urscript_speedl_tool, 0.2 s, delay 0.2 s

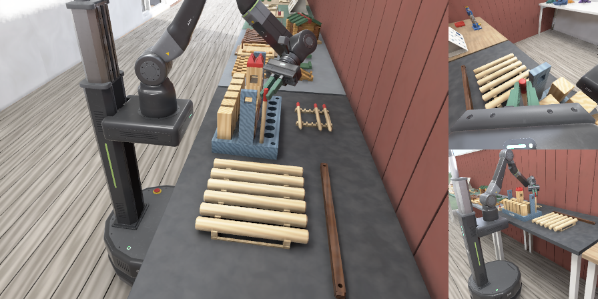R 137 406 916, -56 52 -65, -76 -1 65, 12. Base. Camera 1454, 1 56 83, 100 -1 0

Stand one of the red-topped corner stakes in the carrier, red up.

speedl(in_tool([0.000, 0.000, 0.000, -0.01, -0.01, -0.01]), a=5)
rq_move(255)
set_base([0.000, 0.000, 0.00])
